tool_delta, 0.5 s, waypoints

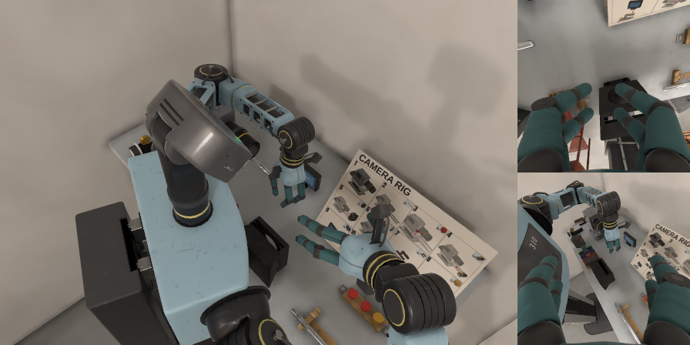R 141 619 366, -27 54 80, 96 21 18, 112, tips 19 -66 131, 19 66 131, -19 66 131, -19 -66 131. L 75 904 639, -6 99 -9, 45 -6 -89, 28, tips 19 22 131, 19 -23 131, -19 -22 131, -19 22 131. Base. Camera 1113, 0 78 62, 100 0 0

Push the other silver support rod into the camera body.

R500500500500500500500 L471596508500503426500t500500500i500500500m500500500r500501500 B500500500
